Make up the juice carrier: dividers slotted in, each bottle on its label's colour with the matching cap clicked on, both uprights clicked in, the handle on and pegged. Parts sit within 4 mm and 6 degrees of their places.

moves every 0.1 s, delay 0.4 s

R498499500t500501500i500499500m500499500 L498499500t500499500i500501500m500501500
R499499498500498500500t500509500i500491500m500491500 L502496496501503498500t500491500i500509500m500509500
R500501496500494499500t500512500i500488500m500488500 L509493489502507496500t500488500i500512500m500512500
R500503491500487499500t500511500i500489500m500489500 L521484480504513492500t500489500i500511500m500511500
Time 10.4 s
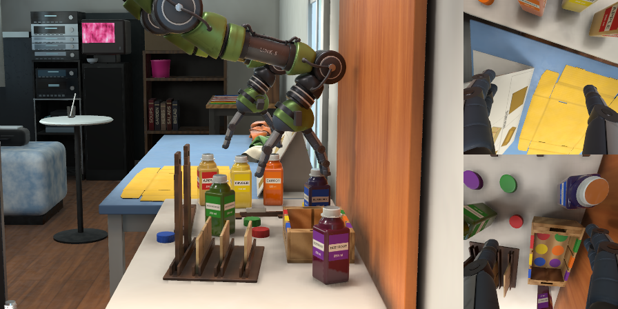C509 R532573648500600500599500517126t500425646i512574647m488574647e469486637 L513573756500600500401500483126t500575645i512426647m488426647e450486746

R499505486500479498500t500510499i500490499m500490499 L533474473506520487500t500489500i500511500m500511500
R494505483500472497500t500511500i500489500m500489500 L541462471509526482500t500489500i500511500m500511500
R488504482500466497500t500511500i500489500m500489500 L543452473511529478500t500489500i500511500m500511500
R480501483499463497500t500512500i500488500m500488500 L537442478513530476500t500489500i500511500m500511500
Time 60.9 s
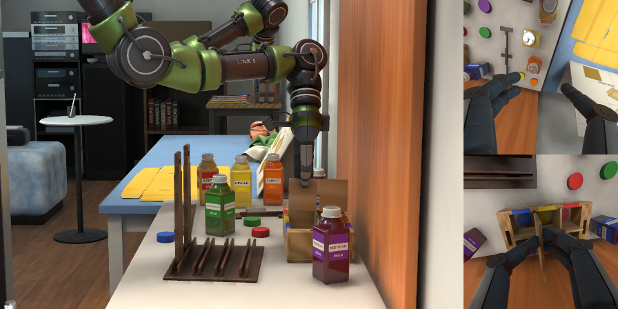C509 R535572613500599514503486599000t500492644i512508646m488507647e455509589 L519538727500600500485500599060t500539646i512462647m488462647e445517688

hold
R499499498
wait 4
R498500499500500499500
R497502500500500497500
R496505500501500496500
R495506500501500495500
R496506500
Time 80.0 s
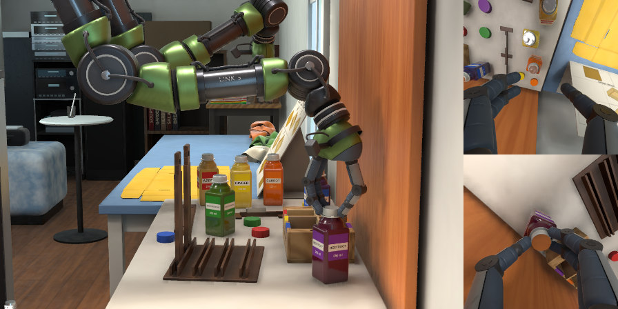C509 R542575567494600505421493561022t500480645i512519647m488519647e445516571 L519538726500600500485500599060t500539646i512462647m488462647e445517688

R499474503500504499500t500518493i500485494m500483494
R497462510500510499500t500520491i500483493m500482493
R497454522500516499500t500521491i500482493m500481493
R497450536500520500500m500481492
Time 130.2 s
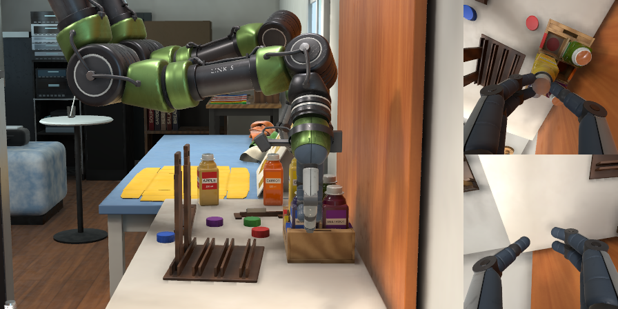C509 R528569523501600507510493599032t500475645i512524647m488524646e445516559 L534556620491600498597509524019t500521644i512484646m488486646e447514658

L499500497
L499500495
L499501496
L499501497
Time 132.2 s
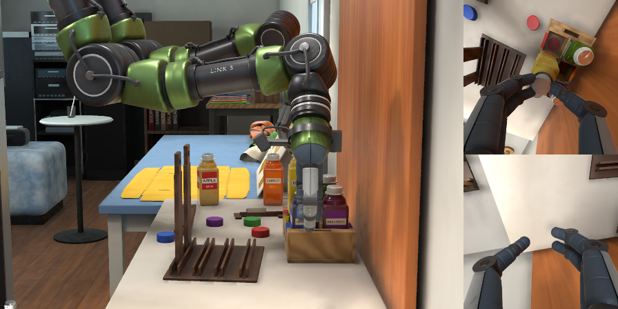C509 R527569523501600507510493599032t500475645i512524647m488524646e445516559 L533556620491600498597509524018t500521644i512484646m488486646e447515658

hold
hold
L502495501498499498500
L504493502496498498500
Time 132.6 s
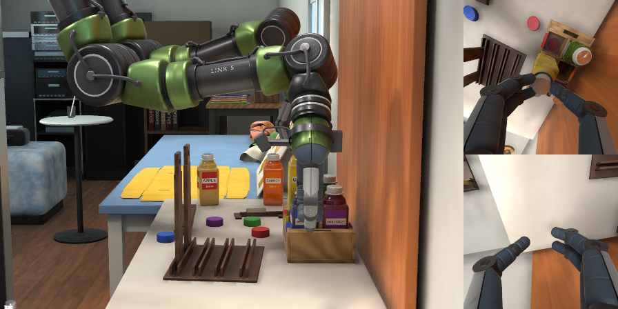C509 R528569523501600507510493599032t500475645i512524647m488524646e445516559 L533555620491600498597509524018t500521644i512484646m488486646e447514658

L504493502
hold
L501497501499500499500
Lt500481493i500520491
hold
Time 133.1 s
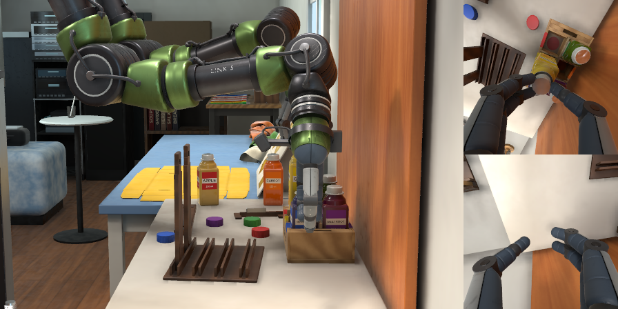C509 R528569523501600507510493599032t500475645i512524647m488524646e445516559 L534554620492600496597509525018t500521644i512484646m488486646e447514659

hold
hold
L498501501
L497503500
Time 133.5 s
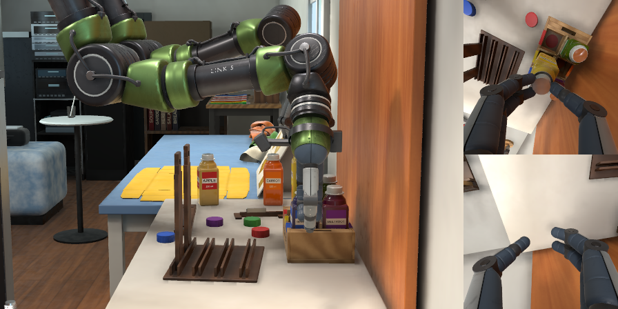C509 R528569523501600507510493599032t500475645i512524647m488524646e445516559 L535553620493600495597508525019t500521644i512484646m488486646e447514659

L497505500
L497506500
L497506501
L498506501
L498504500
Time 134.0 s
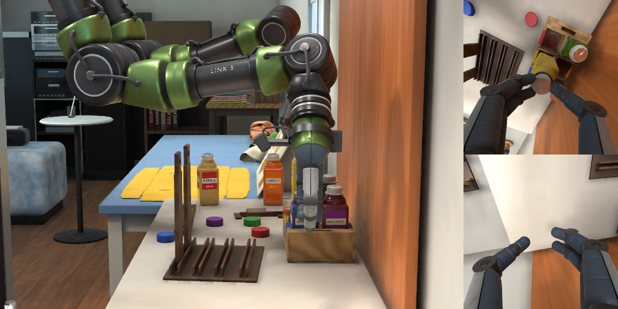C509 R527569523501600507510493599032t500475645i512524647m488524646e445516559 L535554620493600495597508525019t500521644i512484646m488486646e447515659

L499503500
L499502502
L500502503
L501502502
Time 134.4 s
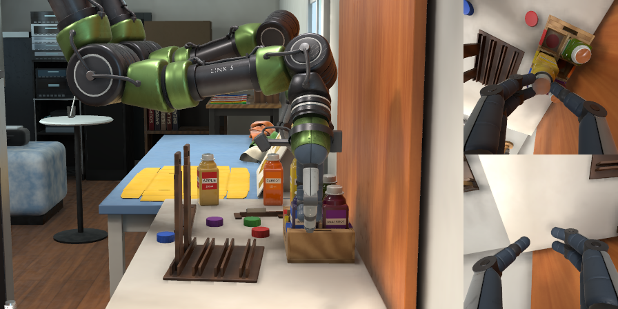C509 R527569523501600507510493599032t500475645i512524647m488524646e445516559 L534556620493600495597508525019t500521644i512484646m488486646e446515659

L502503501
L502503500
L501504500
L500504500
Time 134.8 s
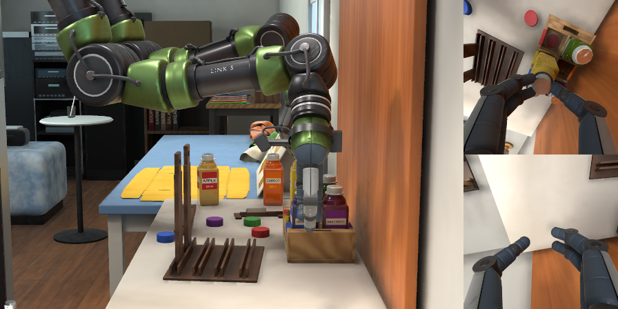C509 R527569523501600507510493599032t500475645i512524647m488524646e445516559 L535557620493600495597508525019t500521644i512485646m488486646e446515659

L499505501
L498505501
L498506501
L498506501
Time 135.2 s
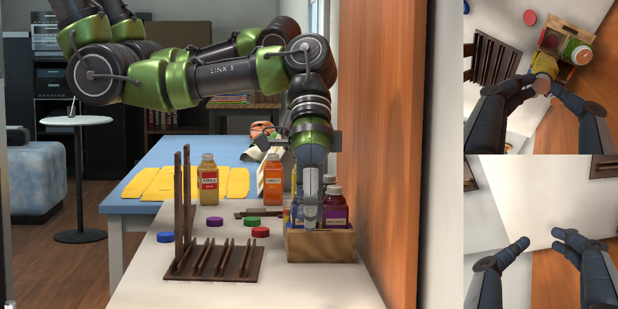C509 R528569523501600507510493599032t500475645i512524647m488524646e445516559 L535559620493600495597508525019t500521644i512485646m488486646e446515659

L498506501
L498506501
L498506501
L498506501
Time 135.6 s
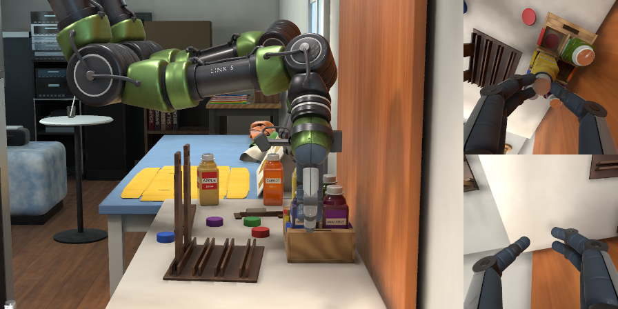C509 R527569523501600507510493599032t500475645i512524647m488524646e445516559 L535561620493600495597508525019t500521644i512485646m488486646e446515659

L498506501
L499505501
L499505501
L499505501
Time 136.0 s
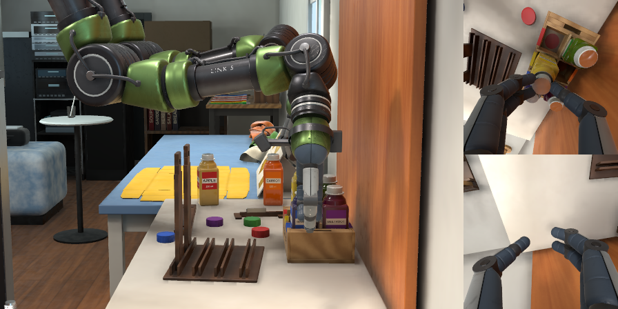C509 R527569523501600507510493599032t500475645i512524647m488524646e445516559 L535564620493600495597508525019t500521644i512485646m488486646e446515660

L499506501
L499506501
L499506501
L499505501
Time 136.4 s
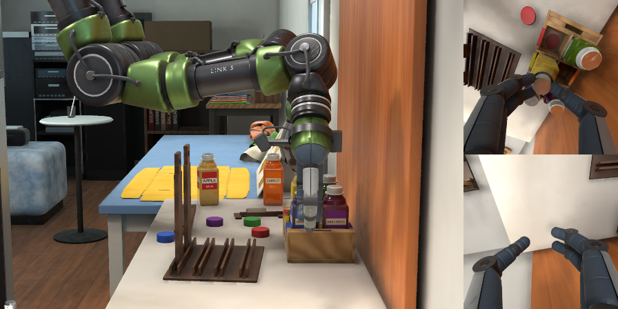C509 R527569523501600507510493599032t500475645i512524647m488524646e445516559 L535566620493600495597508525019t500521644i512485646m488486646e445515660

L499505500
L499505500
L499506500
L499506501
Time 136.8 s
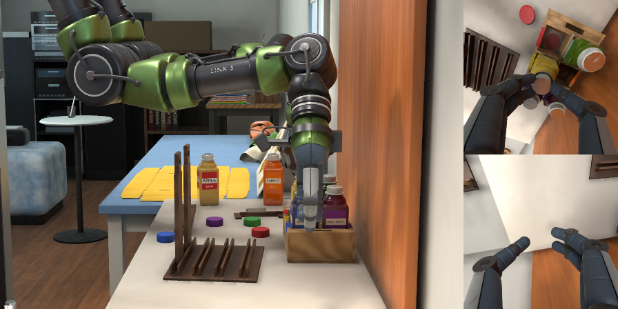C509 R527569523501600507510493599032t500475645i512524647m488524646e445516559 L535568620493600495597508525019t500521644i512485646m488486646e445515660

L499506501
L499506501
L499506501
L499506501
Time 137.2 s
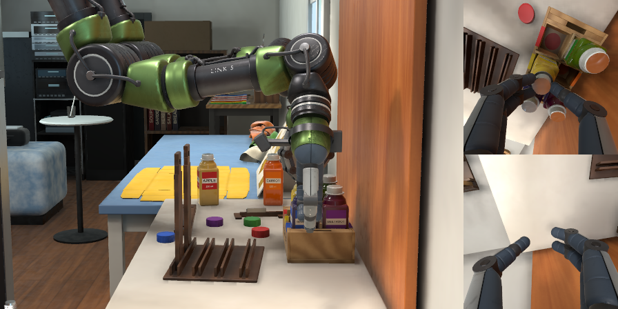C509 R527569523501600507510493599032t500475645i512524647m488524646e445516559 L535570620493600495597508525019t500521644i512485646m488486646e445515660

L499504501
hold
L499498501
hold
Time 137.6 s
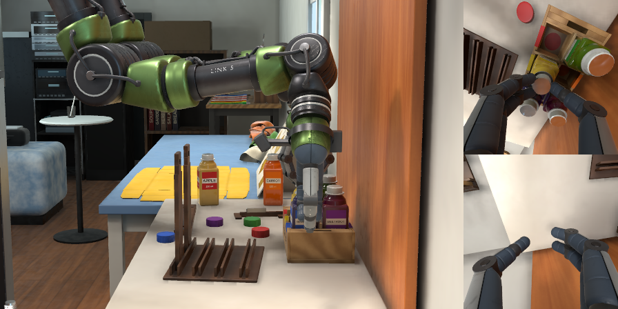C509 R527569523501600507510493599032t500475645i512524647m488524646e445516559 L535573620493600495597508525019t500521644i512485646m488486646e445515660

hold
hold
hold
hold
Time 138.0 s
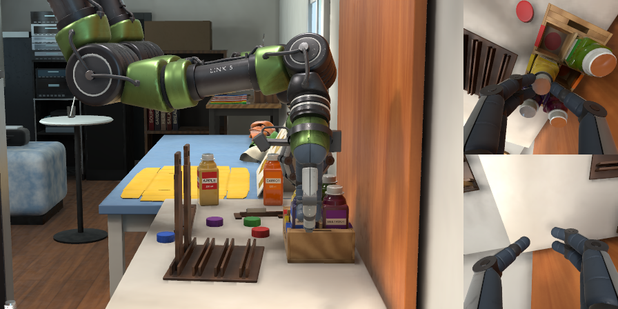C509 R527569523501600507510493599032t500475645i512524647m488524646e445516559 L535573620493600495597508525018t500521644i512485646m488486646e446515660

L498500501t500486495i500514494m500511496
Lt500496499i500504499m500503499
Lt500501500i500499500m500499500
Lt500502500i500498500m500498500
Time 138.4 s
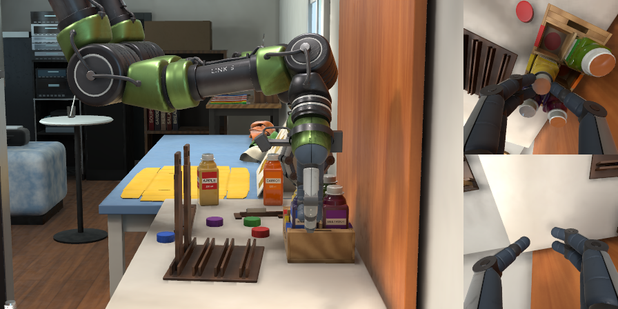C509 R528569523501600507510493599032t500475645i512524647m488524646e445516559 L535573620493600495597508525019t500521644i512485646m488486646e445515660

L499500502t500503500i500497500m500497500
Lt500504500i500497500m500496500
Li500497500
Lt500501500
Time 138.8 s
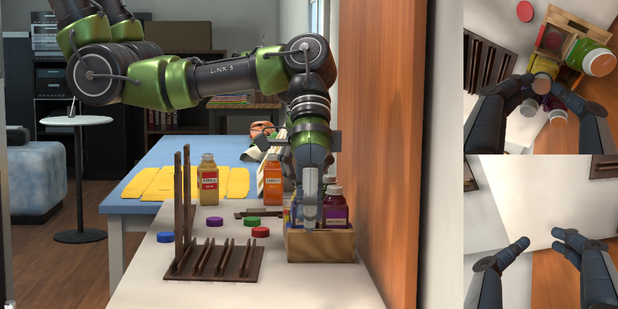C509 R527569523501600507510493599032t500475645i512524647m488524646e445516559 L535573620493600495597508525023t500523645i512482646m488484646e445515660

Lt500498500
hold
L499497501t500498500
L499488501
L499477503501499500500i500501500
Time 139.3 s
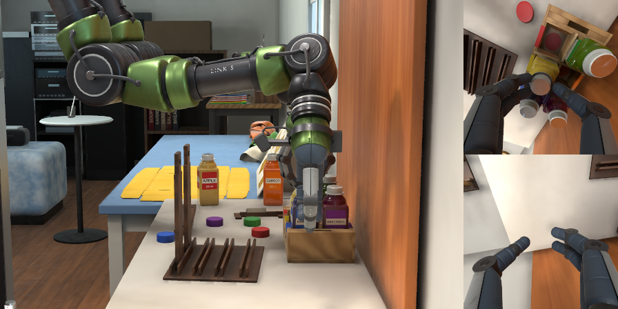C509 R527569523501600507510493599032t500475645i512524647m488524646e445516559 L535573620493600495597508525029t500525645i512478646m488480646e445515660

L500466513505499500500
L502460527509498499500t500501500i500497500m500496500
L502460549510494499500m500495500
L502463567508489498500t500502501
L500470582504484498500i500498500
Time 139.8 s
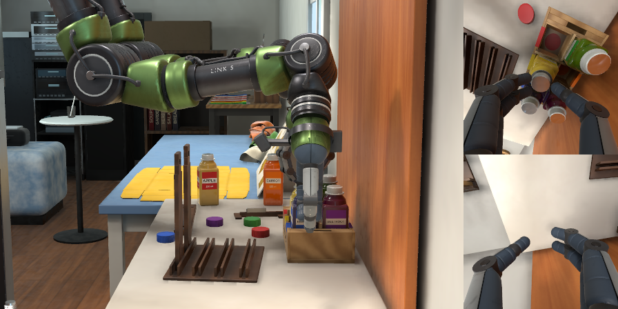C509 R527569523501600507510493599032t500475645i512524647m488524646e445516559 L535568621493600496596508525028t500524645i512479646m488480646e445515660

L498477589500482497500
L496485593498481497500
L494490594497480497500
L492494594496480498500
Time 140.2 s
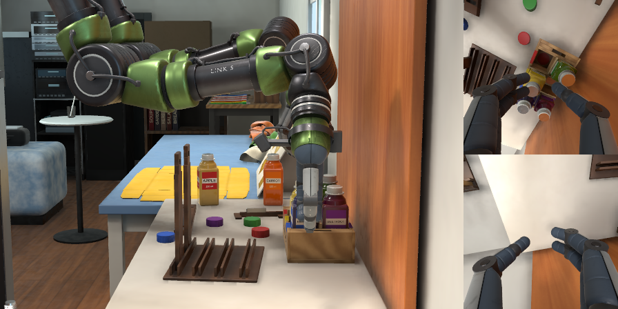C509 R527569523501600507510493599032t500475645i512524647m488524646e445516559 L536556638495600504594503534033t500526645i512476646m488475646e444517664

L489497594495479498500
L488499594495479499500
L486503594496479499500
L484506593497479500500
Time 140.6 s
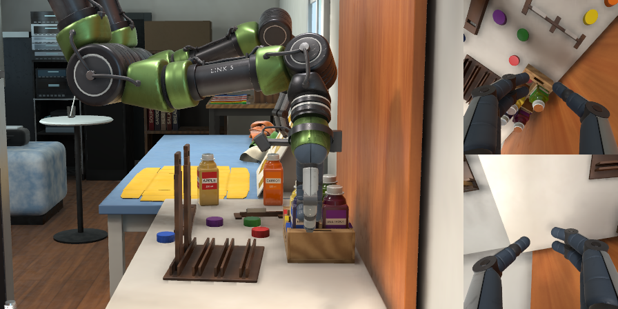C509 R527569523501600507510493599032t500475645i512524647m488524646e445516559 L535552666497600500585502553034t500526646i512475646m488475646e440520673

L482513590498480501500
L481521583499483503500
L482528572501486504500
L486528553
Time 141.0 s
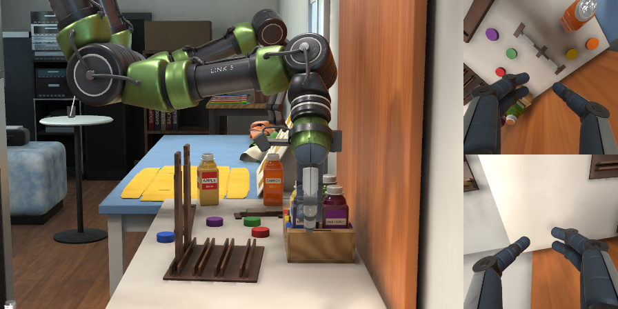C509 R527569523501600507510493599032t500475645i512524647m488524646e445516559 L532553695499600494571505570034t500526646i512475646m488475646e437521681

L490524534503495502500
L494516517502498501500
hold
hold
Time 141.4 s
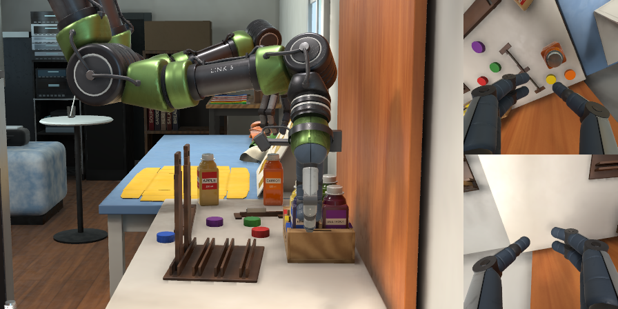C509 R527569523501600507510493599032t500475645i512524647m488524646e445516559 L526560718497600492558508581034t500526646i512475646m488475646e436521686

hold
hold
hold
hold
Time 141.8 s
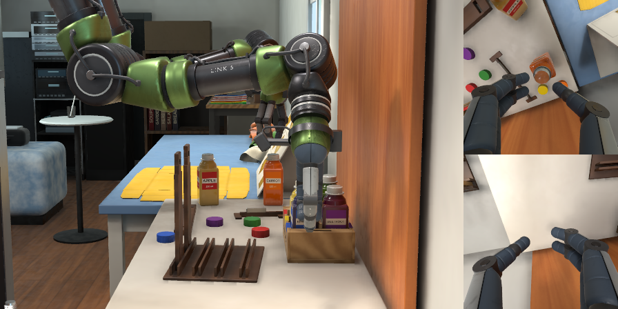C509 R527569523501600507510493599032t500475645i512524647m488524646e445516559 L525564723496600494557507582034t500526646i512475646m488475646e435521687

L499499499
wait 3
L499501500t500501500i500499500m500499500
L500509500500499500500t500506500i500494500m500494500
L501518499500497500500
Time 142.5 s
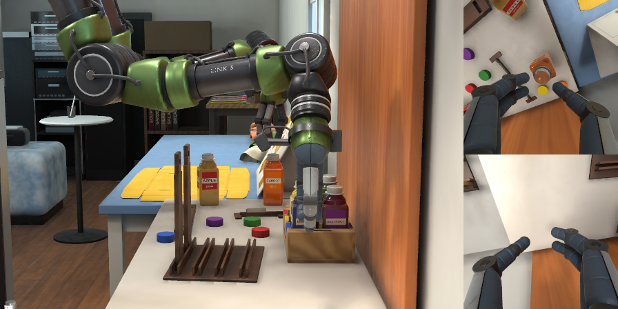C509 R527569523501600507510493599032t500475645i512524647m488524646e445516559 L525564723496600494557507582034t500526646i512475646m488475646e435521687

L502525499
L501527499
L500523500
L499517500
L499510500
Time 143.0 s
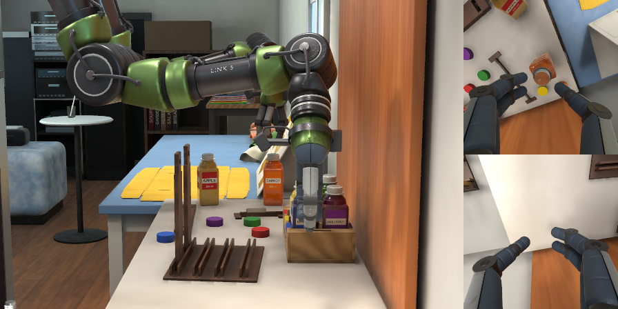C509 R527569523501600507510493599032t500475645i512524647m488524646e445516559 L525567722496600494555507583044t500531646i512470647m488470647e435521687

hold
hold
L499500500
hold
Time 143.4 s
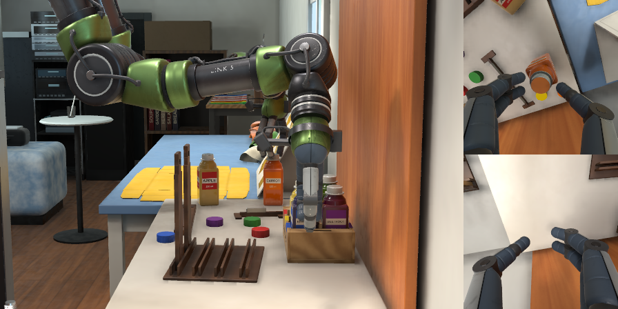C509 R528569523501600507510493599032t500475645i512524647m488524646e445516559 L526574722496600494555507583046t500532646i512469647m488469647e435521687

hold
Lt500495500i500505500m500505500
hold
Lt500495500i500505500m500505500
Lt500495500i500505500m500505500
Lt500495500i500505500m500505500
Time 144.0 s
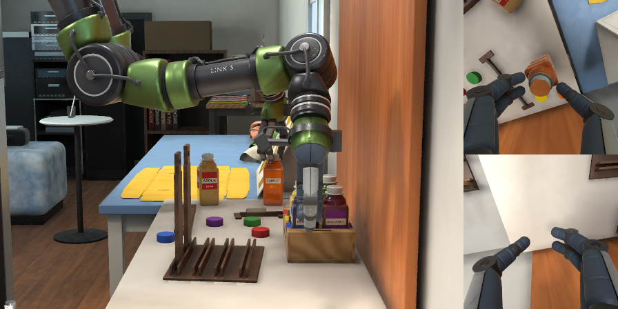C509 R527569523501600507510493599032t500475645i512524647m488524646e445516559 L526575722496600494555507584046t500532646i512469647m488469647e435521687

Lt500495500i500505500m500505500
Lt500499500i500505500m500505500
Lt500501500i500505500m500505500
Lt500498499i500501500m500501500
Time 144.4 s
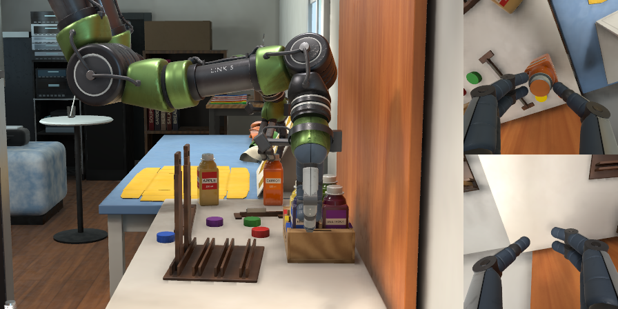C509 R527569523501600507510493599032t500475645i512524647m488524646e445516559 L526575722496600494555507584033t500526646i512475646m488475646e435521687

Lt500491498i500504499m500504499
L499499500t500490497
L499498500t500493499
L499492500t500495499i500505499m500505499
L499484500i500506498m500505498
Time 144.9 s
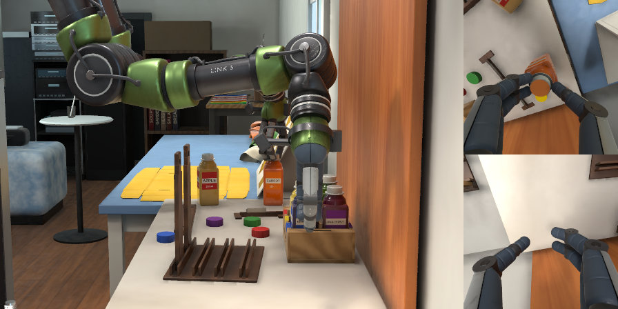C509 R527569523501600507510493599032t500475645i512524647m488524646e445516559 L526575722496600494555507584028t500524646i512480647m488480647e435521687

L500471493500498500500t500494498i500507498m500507498
L502458481500496499500t500492498i500507498
L506451464500494499500
L511451448500493500500t500490497i500508498m500507498
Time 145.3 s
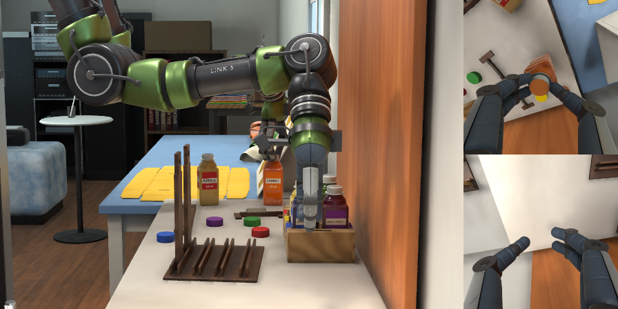C509 R528569523501600507510493599032t500475645i512524647m488524646e445516559 L526575722496600494555507584024t500521645i512480647m488480647e435521687

L515456436500494500500
L518461429500496501500t500489496i500510497m500509497
L519465426
L518467425499501501500t500487496i500511496m500510497
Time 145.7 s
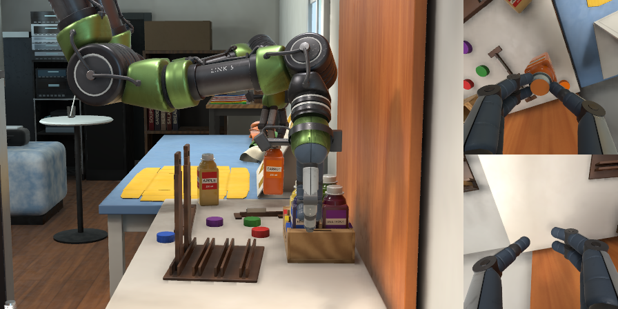C509 R527569523501600507510493599032t500475645i512524647m488524646e445516559 L527563716497600494551506586022t500520645i512481647m488481646e437520685

L517468424499503500500t500487495i500512495m500511496
L515468424499504500500
L515469423500506500500t500486495i500513495m500513496
L515469423500506500500t500485494i500514495m500513495
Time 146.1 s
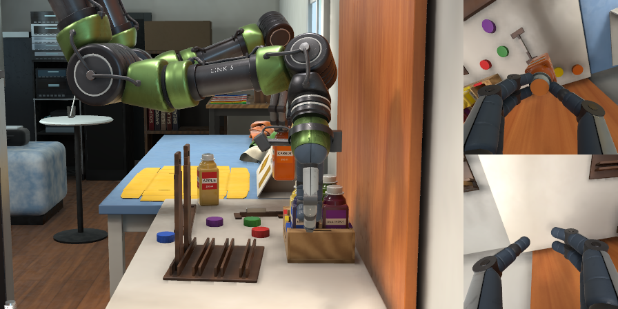C509 R528569523501600507510493599032t500475645i512524647m488524646e445516559 L533551695497600494547506588021t500520645i512481647m488481646e444518679

L515471422500507500500
L514473421499506500500t500484494i500515495m500514495
L515478421499505500500t500483493i500516494m500515494
L516483420499504500500
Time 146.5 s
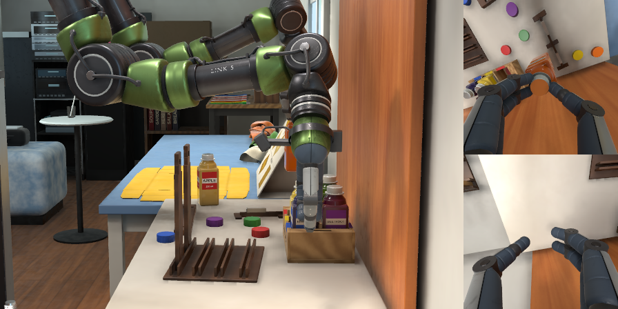C509 R527569523501600507510493599032t500475645i512524647m488524646e445516559 L538542672497600495551506586021t500519645i512481647m488482646e452514671

L516492422499502500500t500482493i500517493m500516494
L516503426499499500500t500481492i500518493m500517493
L514516438499496500500
L511529455500494499500t500480491i500519492m500518493
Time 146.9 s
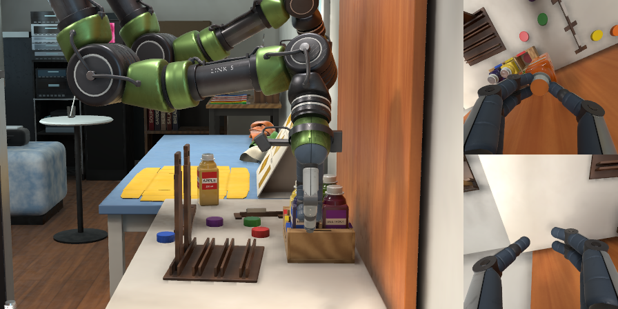C509 R528569523501600507510493599032t500475645i512524647m488524646e445516559 L543535647496600495556507582020t500519645i512481647m488482646e460508661

L506538474500494499500
L502544488
L500541497
L499534500
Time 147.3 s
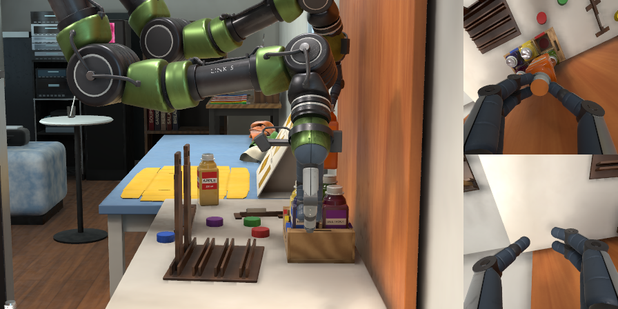C509 R528569523501600507510493599032t500475645i512524647m488524646e445516559 L549537625496600494556507583020t500519645i512481647m488482646e466500650

L499523501
hold
hold
L498500501
